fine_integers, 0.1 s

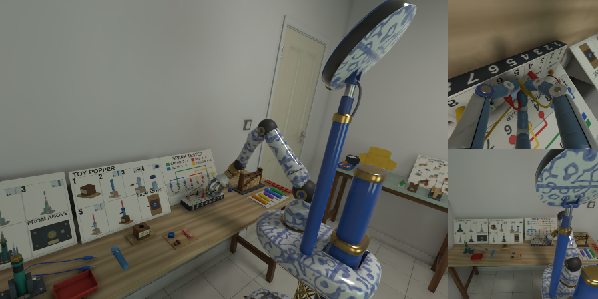R 578 107 64, 38 54 -75, 45 60 66, 12, tips 0 -16 146, 12 4 144, -12 6 145. Base. Camera -319 972 711, 66 -70 -29, -70 -71 13
57793,10655,6353,8544,26284,9964,1184,0,-1591,14592,1172,392,14395,-1222,571,14465,0,0,0

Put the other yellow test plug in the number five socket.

57970,10968,6381,8692,26715,9196,29,0,-910,14263,452,258,14166,-422,271,14065,-8,-2,1
